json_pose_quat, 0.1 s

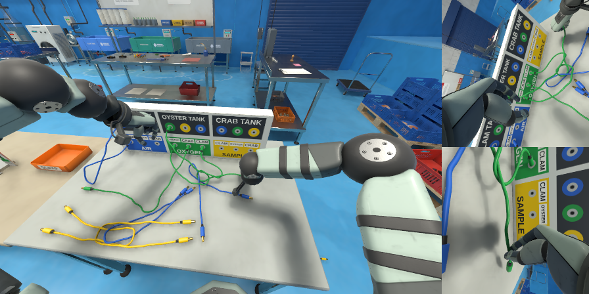R 553 -76 856, 24 -44 -87, 90 43 3, 0, tips 13 32 106, 13 46 106, 5 38 53, -8 36 47. L 471 278 1079, 9 19 -98, -91 42 0, 11, tips 13 -23 104, 13 -56 105, 5 -36 62, -8 -34 55. Base. Head 7 41. Camera 137 12 1369, 74 9 -66, 12 -99 0
{"right": {"position": [0.553, -0.076, 0.856], "rotation": [0.226, 0.519, 0.815, -0.126], "gripper": 0.000, "thumb": [0.013, 0.032, 0.106], "index": [0.013, 0.046, 0.106], "middle": [0.005, 0.038, 0.053], "ring": [-0.008, 0.036, 0.047]}, "left": {"position": [0.471, 0.278, 1.079], "rotation": [0.090, -0.534, 0.839, 0.055], "gripper": 0.011, "thumb": [0.013, -0.023, 0.104], "index": [0.013, -0.056, 0.105], "middle": [0.005, -0.036, 0.062], "ring": [-0.008, -0.034, 0.055]}, "base": [0.000, 0.000, 0.000], "head": [0.116, 0.723]}

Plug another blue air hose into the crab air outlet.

{"right": {"position": [0.553, -0.093, 0.834], "rotation": [0.221, 0.534, 0.806, -0.127], "thumb": [0.016, 0.060, 0.093], "index": [0.019, 0.019, 0.092]}, "left": {"rotation": [0.091, -0.534, 0.839, 0.056], "thumb": [0.012, -0.023, 0.104], "ring": [-0.008, -0.033, 0.055]}}
